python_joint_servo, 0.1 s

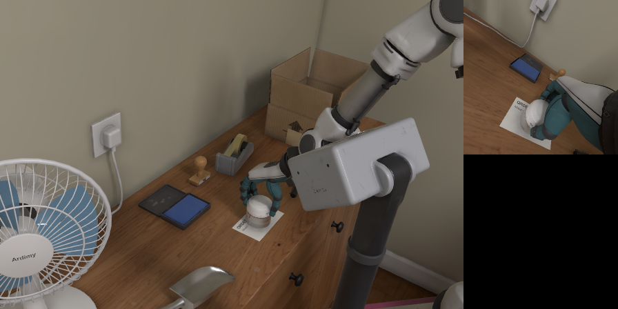R joints -8 31 28 131 17 -16 -33, 690 202 50, 0 0 -100, 73 68 0, 54, tips 13 12 124, 21 80 125, 3 81 125, -13 74 122. Camera -189 501 781, 82 -20 -54, -19 -98 8
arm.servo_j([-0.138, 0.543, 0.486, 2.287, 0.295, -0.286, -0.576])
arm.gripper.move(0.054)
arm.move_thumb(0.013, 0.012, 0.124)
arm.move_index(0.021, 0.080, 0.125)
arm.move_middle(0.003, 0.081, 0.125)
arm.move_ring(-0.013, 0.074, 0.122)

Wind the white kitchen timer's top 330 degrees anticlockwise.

arm.servo_j([-0.221, 0.541, 0.418, 2.300, 0.398, -0.335, -0.558])
arm.gripper.move(0.039)
arm.move_thumb(0.019, 0.052, 0.113)
arm.move_index(0.020, 0.056, 0.120)
arm.move_middle(0.005, 0.068, 0.123)
arm.move_ring(-0.012, 0.070, 0.121)
